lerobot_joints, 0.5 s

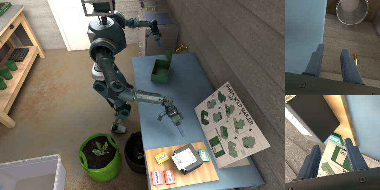R joints 77 69 -94 74 34 -55 21, 565 -633 101, 48 -63 -61, 2 70 -72, 44. L joints 33 58 -30 124 56 -98 51, 430 295 104, 31 3 -95, -13 99 -1, 30. Torso joints 429. Base. Camera 362 -1105 975, -4 65 -76, 100 6 0
{"right_j1.pos": 77.0, "right_j2.pos": 68.8, "right_j3.pos": -93.8, "right_j4.pos": 74.4, "right_j5.pos": 34.0, "right_j6.pos": -55.0, "right_j7.pos": 20.5, "right_grip.pos": 40, "left_j1.pos": 32.6, "left_j2.pos": 57.5, "left_j3.pos": -30.1, "left_j4.pos": 123.6, "left_j5.pos": 55.8, "left_j6.pos": -98.5, "left_j7.pos": 51.0, "left_grip.pos": 27, "t1.pos": 428.9, "forward.pos": 0.0, "left.pos": 0.0, "turn_left.pos": 0.0}

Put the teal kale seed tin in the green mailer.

{"right_j1.pos": 84.0, "right_j2.pos": 58.1, "right_j3.pos": -106.7, "right_j4.pos": 63.8, "right_j5.pos": 31.5, "right_j6.pos": -56.6, "right_j7.pos": -30.9, "right_grip.pos": 52, "left_j1.pos": 32.2, "left_j2.pos": 57.5, "left_j3.pos": -30.2, "left_j4.pos": 123.5, "left_j5.pos": 55.6, "left_j6.pos": -98.1, "left_j7.pos": 50.9, "left_grip.pos": 27, "t1.pos": 430.6, "forward.pos": 0.0, "left.pos": 0.0, "turn_left.pos": 0.0}
